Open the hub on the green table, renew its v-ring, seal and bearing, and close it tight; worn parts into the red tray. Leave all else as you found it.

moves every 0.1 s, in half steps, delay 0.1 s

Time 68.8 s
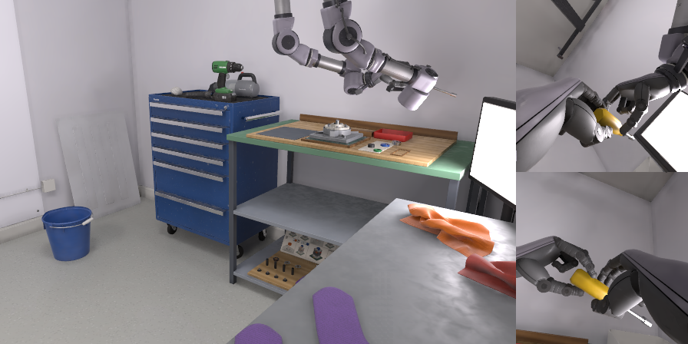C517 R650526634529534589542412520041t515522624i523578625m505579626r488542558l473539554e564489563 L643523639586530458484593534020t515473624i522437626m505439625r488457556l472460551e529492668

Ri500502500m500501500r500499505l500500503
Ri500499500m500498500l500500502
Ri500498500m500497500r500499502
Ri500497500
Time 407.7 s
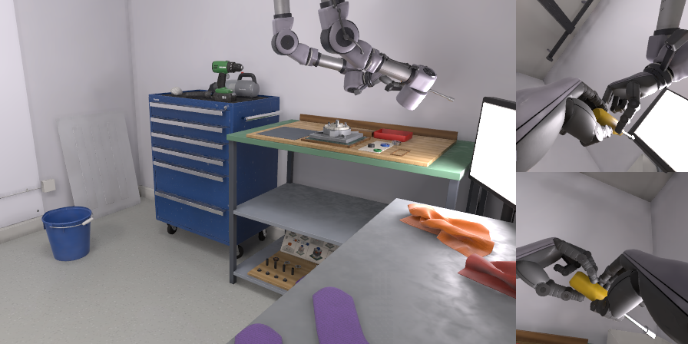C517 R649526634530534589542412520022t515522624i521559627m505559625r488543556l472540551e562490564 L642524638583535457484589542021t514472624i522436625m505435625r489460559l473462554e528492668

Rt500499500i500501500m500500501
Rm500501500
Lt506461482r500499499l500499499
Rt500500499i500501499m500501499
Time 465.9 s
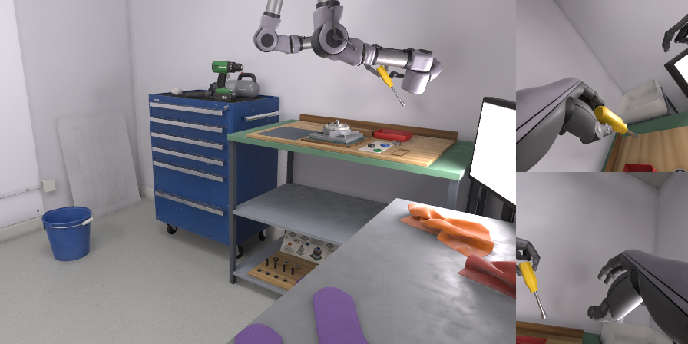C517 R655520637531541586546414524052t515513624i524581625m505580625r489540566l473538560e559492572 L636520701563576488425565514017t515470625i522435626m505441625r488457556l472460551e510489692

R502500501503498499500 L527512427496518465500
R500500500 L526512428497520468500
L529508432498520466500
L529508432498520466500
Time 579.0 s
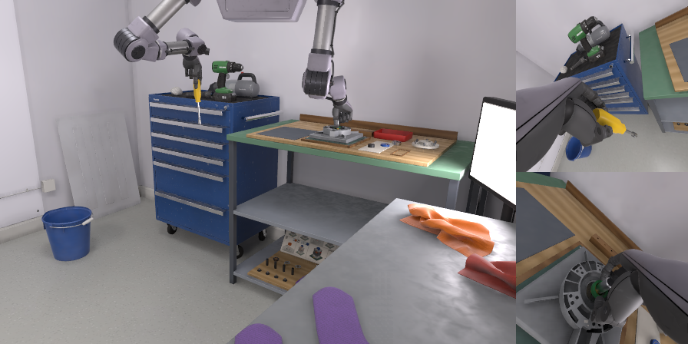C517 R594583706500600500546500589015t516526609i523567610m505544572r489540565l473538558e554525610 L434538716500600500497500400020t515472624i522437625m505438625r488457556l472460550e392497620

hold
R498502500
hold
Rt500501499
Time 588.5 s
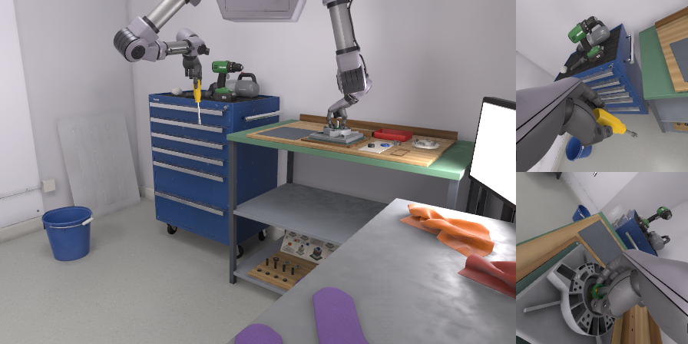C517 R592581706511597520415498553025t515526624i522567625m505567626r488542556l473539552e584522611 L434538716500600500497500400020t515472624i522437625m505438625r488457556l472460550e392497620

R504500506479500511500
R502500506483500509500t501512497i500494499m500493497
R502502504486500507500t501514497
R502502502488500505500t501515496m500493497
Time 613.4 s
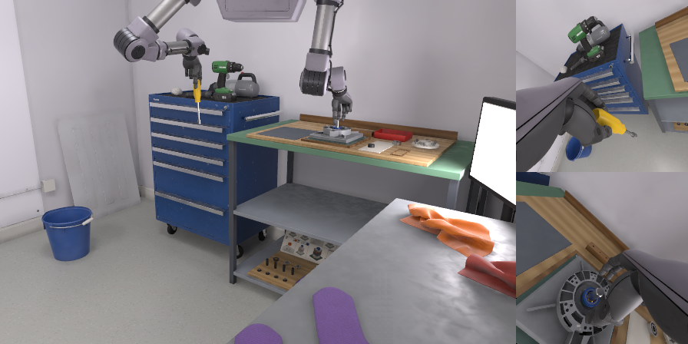C517 R593573707500600500546500589071t515506625i525591626m505592625r489540566l473537560e552524610 L434538716500600500497500400020t513472624i522437625m505437625r488457556l472460550e392497620

R500506500t500510500i499490500m500489500
Rt500509500i499490500m500489500
R500504500t500509500i499490500m500489500
R498506500t500509500i499490500m500490500
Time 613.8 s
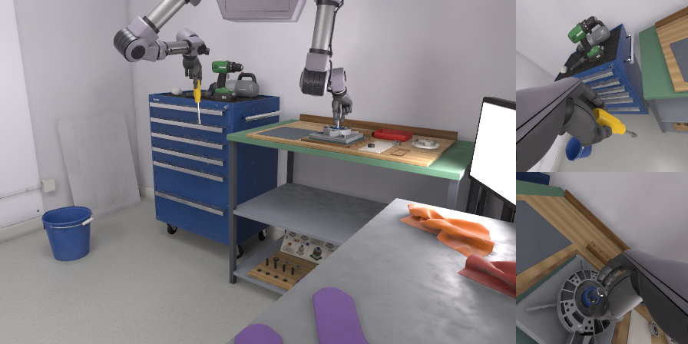C517 R593574707500600500546500589045t515518625i523578626m505578626r489540566l473537560e552525610 L434538716500600500497500400020t513472624i522437625m505437625r488457556l472460550e392497620

R500506500t500508500m500494500 Lt507462484
R500504500t500504500i499493500m500494500
R500502500t500503499i500496499m500497499
Rt501514495i499491497m500492497r500501498l500500498
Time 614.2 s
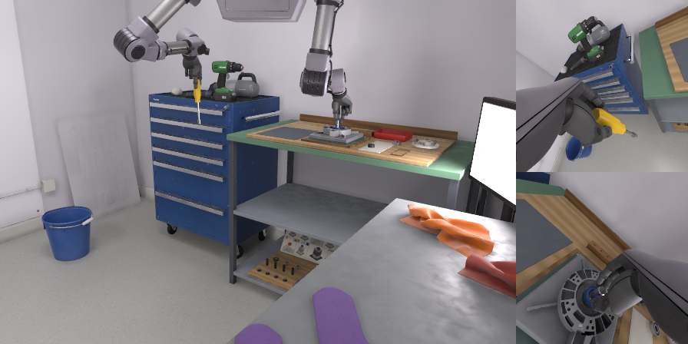C517 R593575707500600500546500589025t515528625i522568626m505567626r489540566l473537560e552525610 L434538716500600500497500400020t514472624i522437625m505437625r488457556l472460550e392497620

Rt500502500i500498500m500499500r500501500l500501500
Rt501508498i500495499m500496499r500500499l500500499
Rt502515495i499493498m500494498r500500497l500500497
R500504502t500496501i500503501m500502501r500500501l500500501
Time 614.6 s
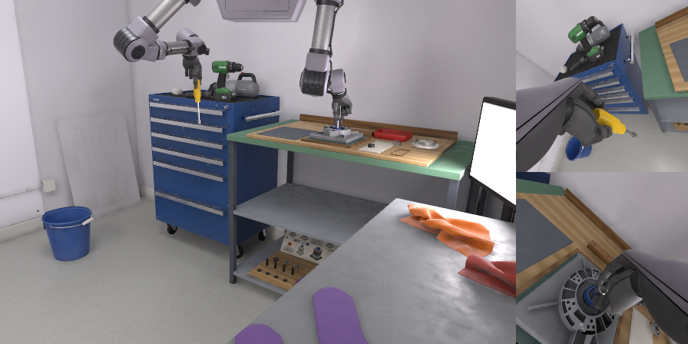C517 R593575707500600500546500589014t515533623i522562625m505563624r489540565l473538559e552524610 L434538716500600500497500400020t514472624i522437625m505437625r488457556l472460550e392497620

R502506502t500494502l500500502
R502508502t500493502i500505501
R500508500i500501500
R498510500t499500500
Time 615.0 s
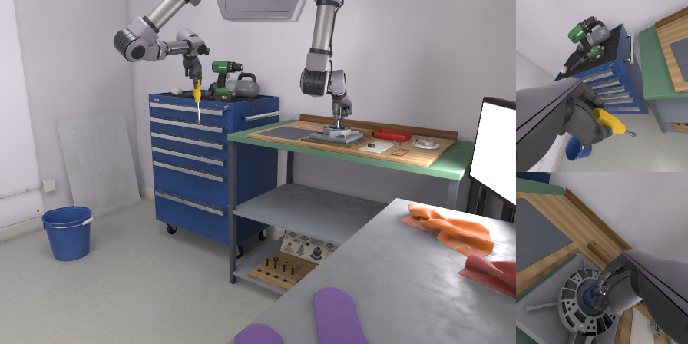C517 R593576707500600500546500589020t515529625i522565626m505564625r489540566l473538560e552525610 L434538716500600500497500400020t514472624i522437625m505437625r488457556l472460550e392497620

R500510500t500501500
R500510500
R500508500
R498510498t500501499
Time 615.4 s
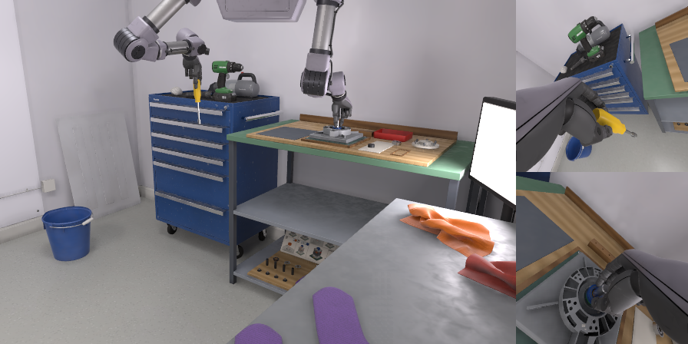C517 R593578707500600500546500589021t515528625i522564625m505564625r489540566l473538560e552525610 L434538716500600500497500400020t514472624i522437625m505437625r488457556l472460550e392497620

R498512496t500502499
R498516494498500500500
R496518494
R496520494t500503500m500502502
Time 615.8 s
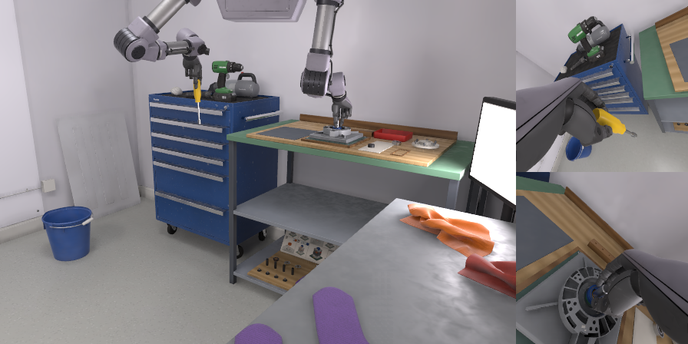C517 R593578707500600501546499589021t515528624i522564625m505563624r489540566l473538560e552524610 L434538716500600500497500400020t514472624i522437625m505437625r488457556l472460550e392497620

R496522492
R497526490t501508498i500497499m500500501r500500499l500500499
R497526490t501513497i500495499m500497500r500500497l500500497
Rt501514497i500495499
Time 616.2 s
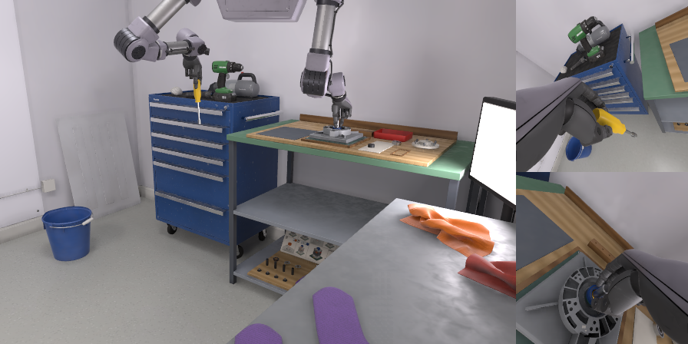C517 R593579707501600501546499589021t515527624i522564625m505563624r489540566l473538560e552524610 L434538716500600500497500400020t514472624i522437625m505437625r488457556l472460550e392497620

Rt501515496i500494499m500496499r500500497l500500497
R496522492t501514496i500495498r500500497l500500498
R498516494t501511497i500496499m500501500l500500498
R498510496t501508498i500497499r500500497l500500498
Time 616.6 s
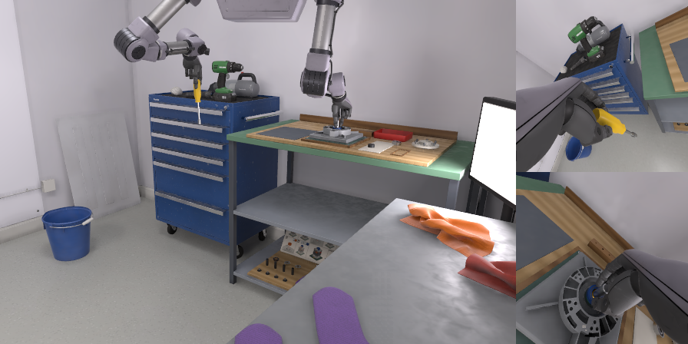C517 R593579707500600501546499589017t515529624i522563625m505559623r489541562l473538556e552524610 L434539716500600500497500400020t514472624i522437625m505437625r488457556l472460550e392497620

R500504498t501507499m500502501l500501498
Rr500501497l500501498 Lt507462483
Rt501508498l500501498
hold
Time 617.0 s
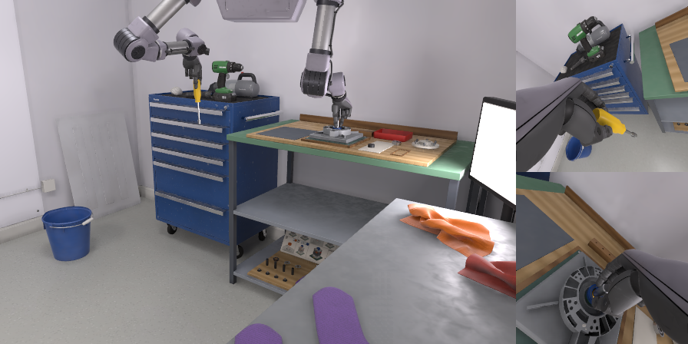C517 R593579707500600500546500589018t515530624i522564625m505561624r488541558l473538553e552525610 L434538716500600500497500400020t515472624i522437625m505437625r488457556l472460550e392497620

Rt501505499i500497500m500501501r500501499l500501499
R500500498t500504499m500502501r500501500l500501500
R500476498i500498500r500500501l500500501
R500452500t500502499r500499503l500499502
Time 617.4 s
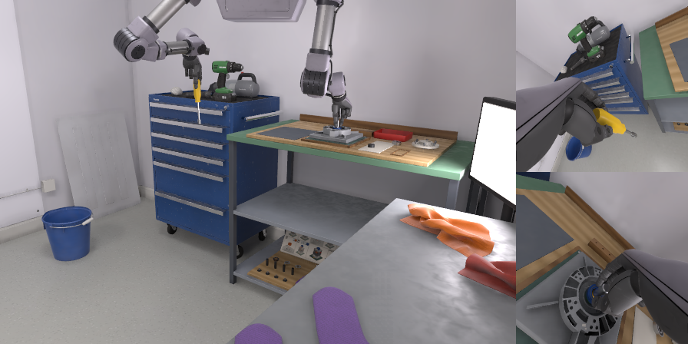C517 R593578707500600500546500589017t515531624i522564626m505562624r488542557l472540552e552525610 L434538716500600500497500400020t515472624i522437625m505438625r488457556l472460550e392497620

R500452502t500497501i500501500m500502501r500498508l501498507
R500470502r500498507
R500488500r500499505
Ri500501500r500500502
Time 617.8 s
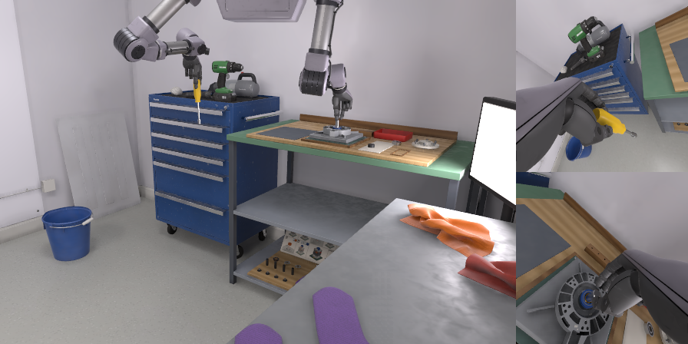C517 R593570707500600500546500589019t515529624i522564625m505564625r489540565l473537559e551524610 L434538716500600500497500400020t515472624i522437625m505438625r488457556l472460550e392497620

hold
hold
R541500486500494500500t500497500i500503500m500503500
R582500471500488500500t500494500i501507500m500507500
R606500462500484500500t500491500i501509500m500510500
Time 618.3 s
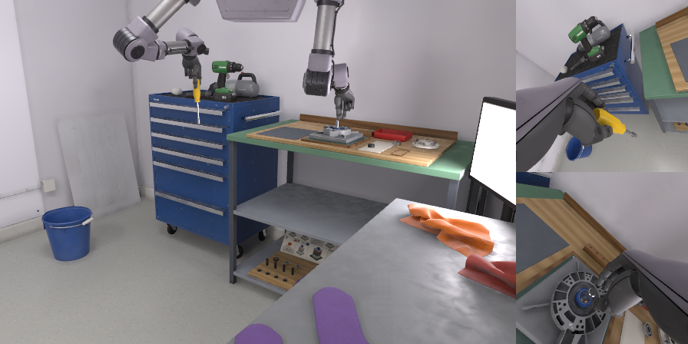C517 R598570705500600500544500590024t515527625i522566625m505566625r489540566l473537559e555525609 L433538716500600500497500400020t515472624i522437625m505438625r488457556l472460550e392497620

R602500466500484500500t500490500i501510500m500511500
R598500468500484500500t500489500i501510500m500511500
R600500466500484500500t500491500i501509500m500508500
R600500466500484500500t500494500m500505500
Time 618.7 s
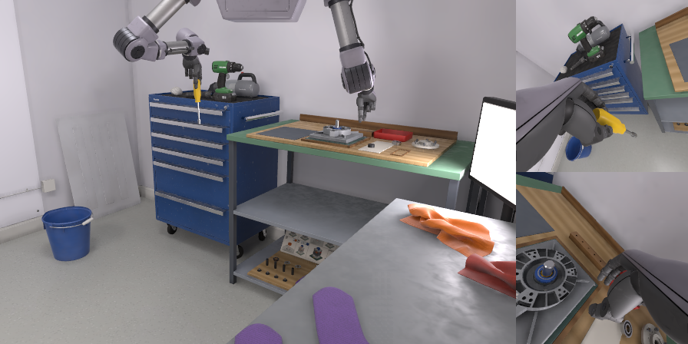C517 R620570698500600500533500595049t515515625i523579625m505580626r489540566l473537559e585520598 L434538716500600500497500400020t515472624i522437625m505438625r488457556l472460550e392496620

R598500468500484500500
R598498468502484500500
R598500466502484500500
R598502466500484500500
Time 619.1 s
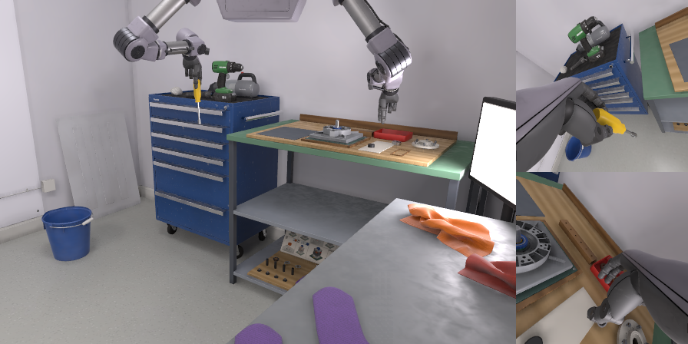C517 R641570690500600500521500598057t515511625i524583625m505583626r489540566l473537559e611505591 L434538716500600500497500400020t515472624i522437625m505438625r488457556l472460550e392497620

R598500468500484500500
R598500466500484500500
R598500466500486500500
R600500466500486500500
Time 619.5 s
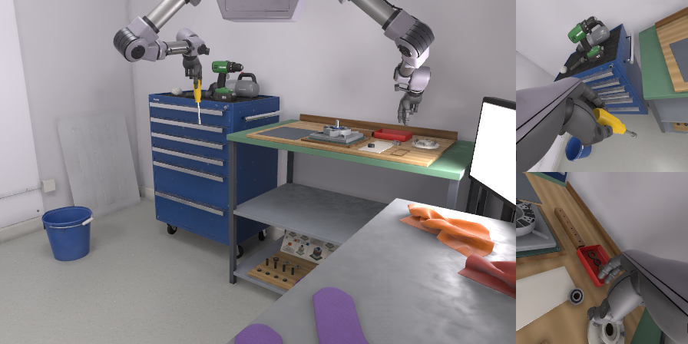C517 R662570683500600500509500600057t515511625i524583625m505583626r489540566l473537559e627490591 L434538716500600500497500400020t515472624i522437625m505438625r488457556l472460550e392497620

R598504470500484500500
R575526476500488500500
R549548485500492500500
R519550491
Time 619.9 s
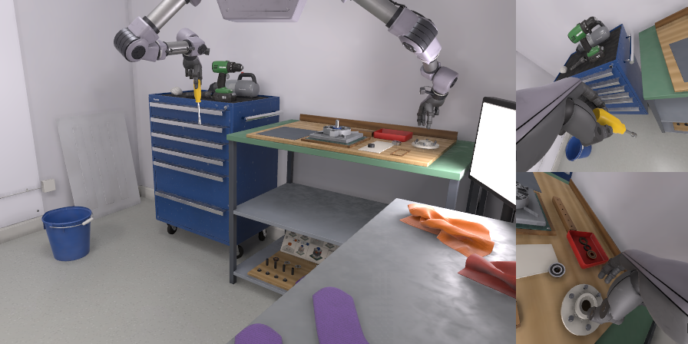C517 R680573677500600500500500600057t515511625i524583625m505583626r489540566l473537559e633486600 L434538716500600500497500400020t515472624i522437625m505438625r488457556l472460550e392497620

R504534498
hold
R500504500
hold
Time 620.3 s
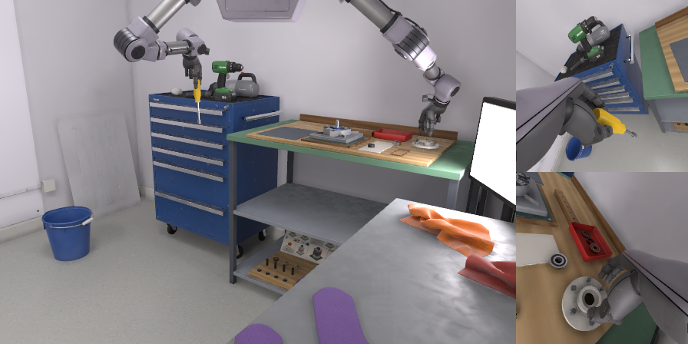C517 R682579677500600500499500600057t515511625i524583625m505583626r489540566l473537559e630492607 L434538716500600500497500400020t515472624i522437625m505438625r488457556l472460550e392497620

hold
hold
R504526498500496500500
R506548498500494500500
R500542504
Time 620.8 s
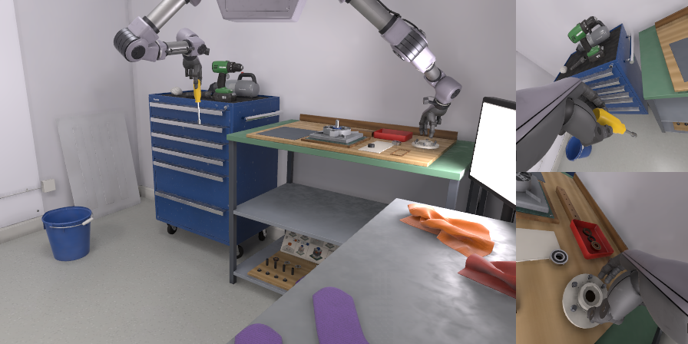C517 R683583676500600500497500600057t515511625i524583625m505583626r489540566l473537559e629493610 L434538716500600500497500400020t515472624i522437625m505438625r488457556l472460550e392497620

R500524502
R502518498498500500500
R502516500
R500508502
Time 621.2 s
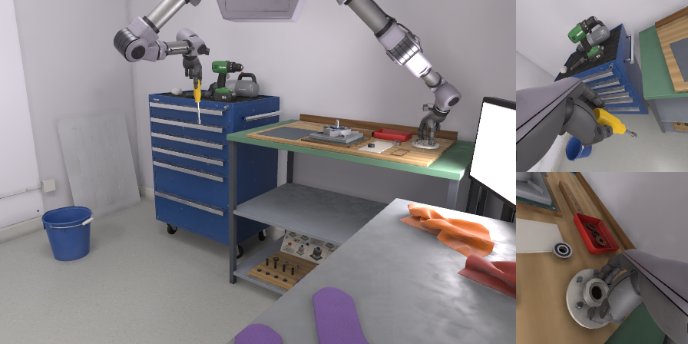C517 R683589676500600500496500600057t515511625i524583625m505583626r489540566l473537559e627496619 L434538716500600500497500400020t515472624i522437625m505438625r488457556l472460550e392497620

hold
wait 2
Rt500503500i500498500m500498500
Rt500506500i500495500m500495500
Rm500495500 Lt505462483
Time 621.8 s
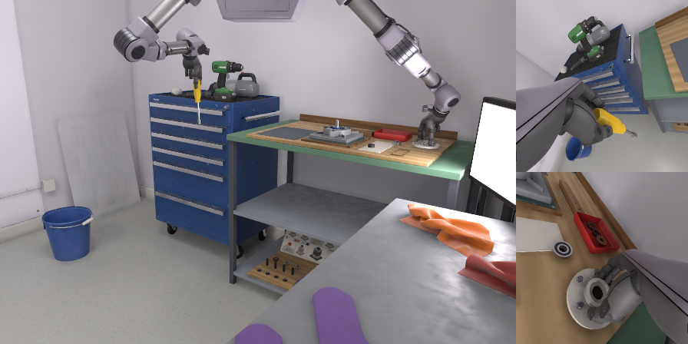C517 R683589677500600500496500600056t515511625i524583625m505583625r489540566l473537559e627496621 L434538716500600500497500400020t515472624i522437625m505438625r488457556l472460550e392497620

Rt500504500i500495500m500495500
Rt500499500i500500501m500495500
Rt501508499i500497500m500496499
Rt502525495i499489498m500490497r500500497l500500498
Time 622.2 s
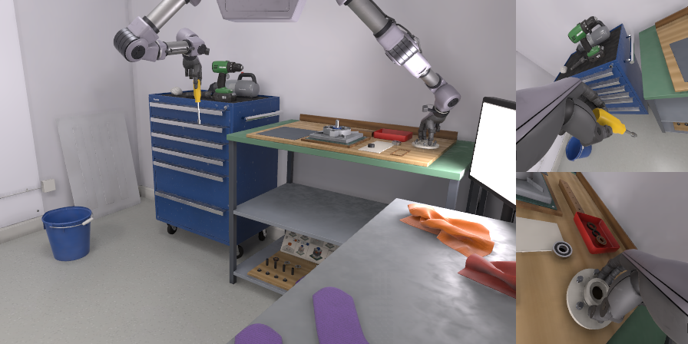C517 R683589677500600500496500600050t515514625i523579626m505578626r489540566l473537559e627496621 L434538716500600500497500400020t514472624i522437625m505437625r488457556l472460550e392497620

Rt503539488i499481496m500484494
Rt504541487i498480496m500481494r500500497l500500497
Rt504541486i498478495m500479493r500500497
Rm500478493l500500498
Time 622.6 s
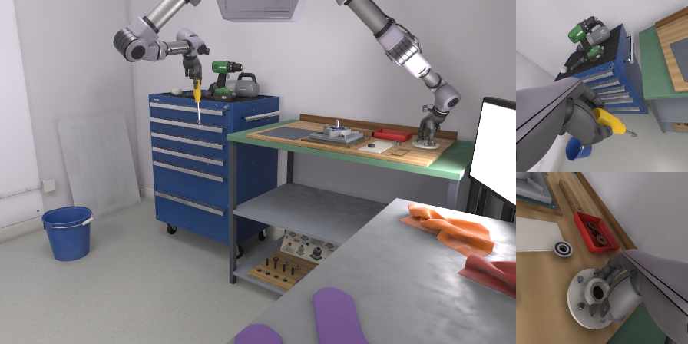C517 R682589676500600500496500600045t514517624i523578625m505578625r489540563l473537557e627496621 L434538716500600500497500400020t514472624i522437625m505437625r488457556l472460550e392497620

Rt505541486r500500497l500500498
Rr500501497l500500498
hold
R502490500r500501498l500501498
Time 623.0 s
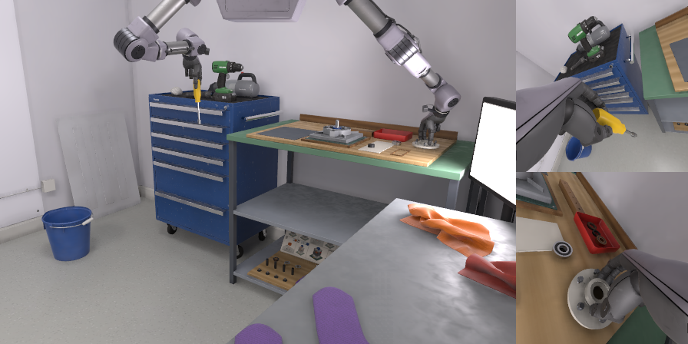C517 R682589676500600500496500600045t514517624i523577625m505577625r489540559l473537554e627496621 L434538716500600500497500400020t514472624i522437625m505437625r488457556l472460550e392497620

R502474500
R502444498r500501498
R502420498l500501499
R500404500
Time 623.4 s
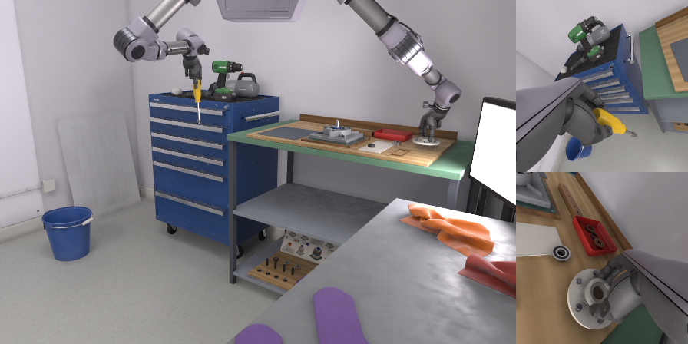C517 R683584676500600499496501600045t514517624i523577625m505577625r488542557l473538552e629494613 L434538716500600500497500400020t514472624i522437625m505437625r488457556l472460550e392497620

R496406504
R477418509502498500500r500501500l500501499
R455432515502496502500
R433460522500492502500
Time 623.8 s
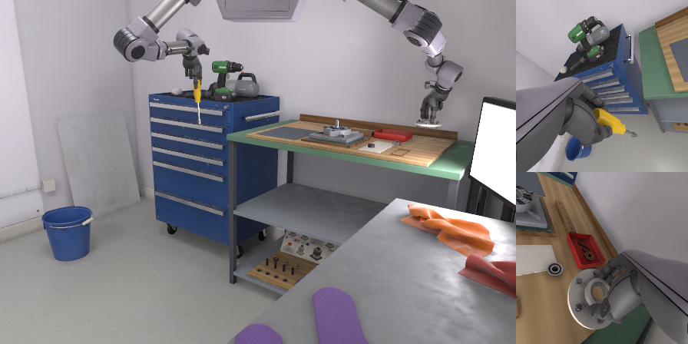C517 R681564677501600500496500600045t514517624i523577625m505577625r488542556l472539551e637479599 L434538716500600500497500400020t514472624i522437625m505437625r488457556l472460550e392497620

R418484527500490502500
R410498529500490502500
R412500529500490500500
R412500531500490500500
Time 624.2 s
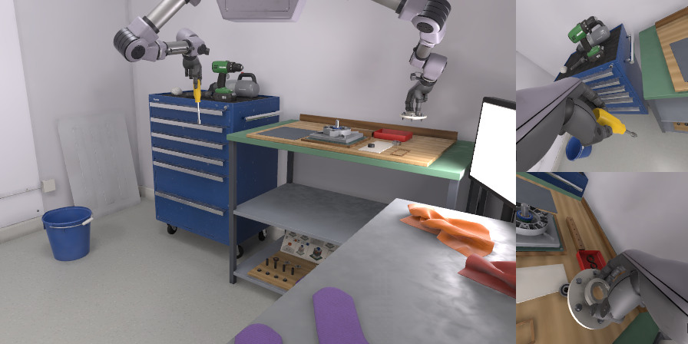C517 R665559682500600499489501599045t514517624i523577625m505577625r488543556l472540551e639472594 L434538716500600500497500400020t514472624i522437625m505437625r488457556l472460550e392497620

R412498531502490502500
R412498531502492502500t507541485
R414500529500492500500
R410500531500490500500
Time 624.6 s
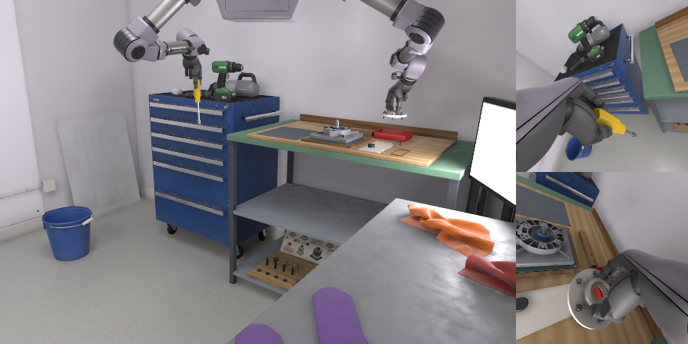C517 R646559688500600500483500598045t514517624i523577625m505577625r488543556l472540551e633481592 L434538716500600500497500400020t514472624i522437625m505437625r488457556l472460550e392497620

R410498531502490500500
R414498529502490500500
R412500529500490500500
R412500531500490502500t503541485m500479493
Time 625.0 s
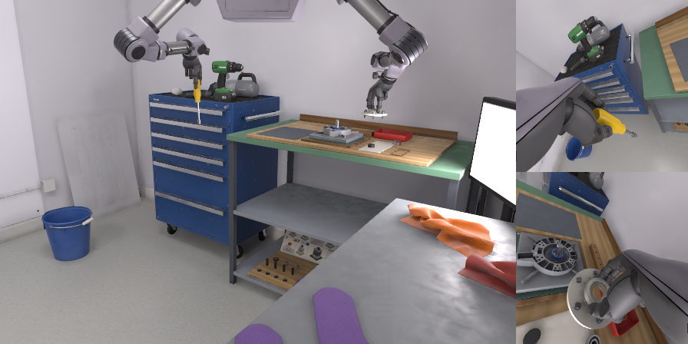C517 R627559695500600500476500597045t516517624i523577625m505577625r488543556l472540551e621497593 L434538716500600500497500400020t514472624i522437625m505437625r488457556l472460550e392497620

R412498531500492502500
R412498531500490500500
R412498529500490500500
R412498529500490500500
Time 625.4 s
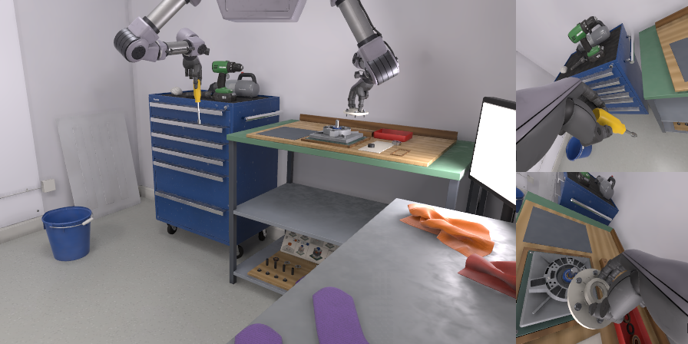C517 R609559701500600500469500595045t515517624i523577625m505577625r488543556l472540551e602514599 L434538716500600500497500400020t514472624i522437625m505437625r488457556l472460550e392497620

R418500527500492500500
R449504517
R484508507500498500500
R502508500 Lt507462483
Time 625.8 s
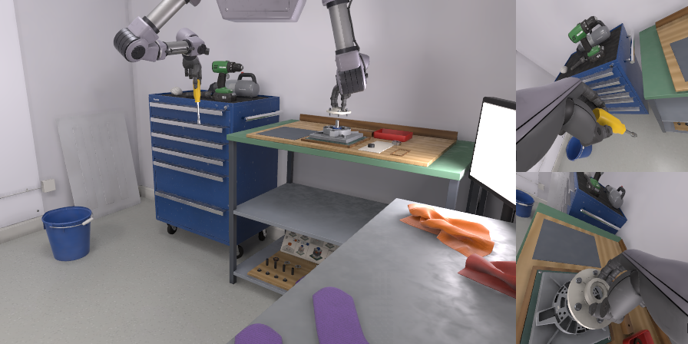C517 R592559707500600500464500593045t515517624i523577625m505577625r488543556l472540551e582523608 L433538716500600500497500400020t514472624i522437625m505437625r488457556l472460550e392497620

hold
hold
hold
hold
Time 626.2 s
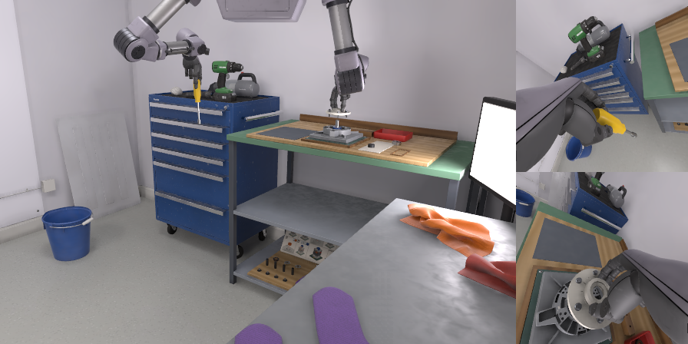C517 R593560707500600500464500593045t515517624i523577625m505577625r488543556l472540551e581523608 L434538716500600500497500400020t515472624i522437625m505438625r488457556l472460550e392497620

R500514500
R500530500500502500500
R498538498
R500536498
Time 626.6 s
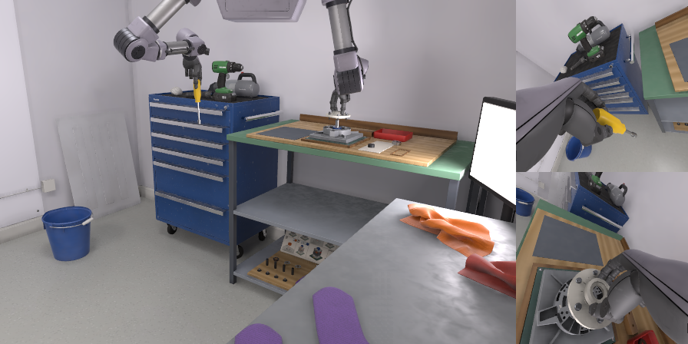C517 R593564707500600500464500593045t515517624i523577625m505577625r488543556l472540551e581523608 L434538716500600500497500400020t515472624i522437625m505438625r488457556l472460550e392497620

R500534500
R500532502
R500524502
R500514500
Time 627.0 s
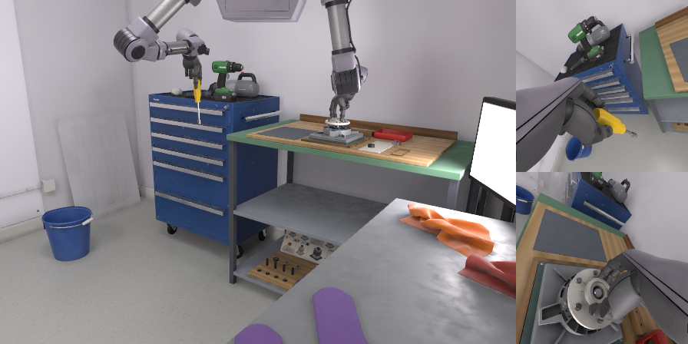C517 R593572706500600500464500593045t515517624i523577625m505577625r488543556l472540551e578523608 L434538716500600500497500400020t515472624i522437625m505438625r488457556l472460550e392497620

R500510500
R500510500
R500510500
R500510500
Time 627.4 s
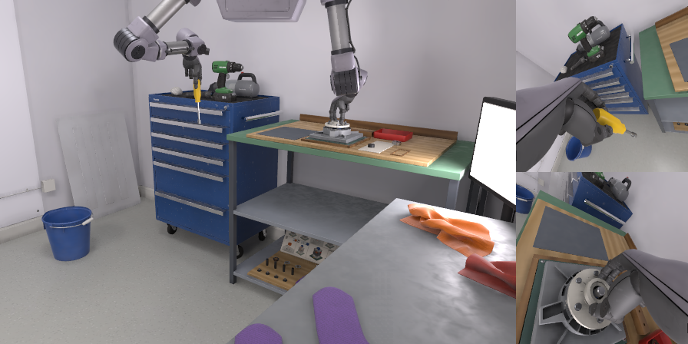C517 R593574706500600500465500594045t515517624i523577625m505577625r488543556l472540551e578524608 L434538716500600500497500400020t515472624i522437625m505438625r488457556l472460550e392497620

R500508500
R500508500500498500500
R500506500500494500500
R500502500500492500500
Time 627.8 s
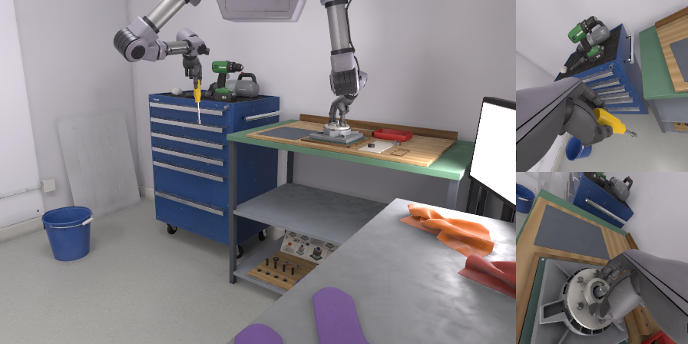C517 R593576706500600500463500593045t515517624i523577625m505577625r488543556l472540551e577524609 L434538716500600500497500400020t515472624i522437625m505438625r488457556l472460550e392497620

R502498500500498500500
R500500500500508500500
R500500500500512500500
R500500500500512500500
